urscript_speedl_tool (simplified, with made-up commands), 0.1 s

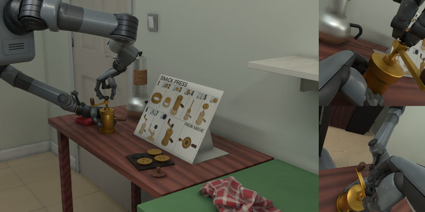R -234 447 1790, 0 100 2, -96 0 29, 33, tips 16 22 123, 26 72 125, 6 71 125, -13 40 66. L -236 574 1796, 54 47 -69, -79 0 -62, 49, tips 17 -13 124, 26 -79 125, 6 -80 125, -14 -43 57. Base. Camera 616, 0 27 96, 100 0 0

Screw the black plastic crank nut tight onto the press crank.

right: speedl(in_tool([0.000, 0.000, 0.000, -0.02, 0.02, -1.86]), a=5)
right: rq_move(166)
right: set_thumb([0.000, 0.000, 0.000])
right: set_index([0.000, 0.000, 0.000])
right: set_middle([0.000, 0.000, 0.000])
right: set_ring([0.000, 0.000, 0.000])
left: speedl(in_tool([0.000, 0.000, 0.000, 0.00, 0.00, 0.00]), a=5)
left: rq_move(163)
left: set_thumb([0.000, 0.000, 0.000])
left: set_index([0.000, 0.000, 0.000])
left: set_middle([0.000, 0.000, 0.000])
left: set_ring([0.000, 0.000, 0.000])
set_base([0.000, 0.000, 0.00])
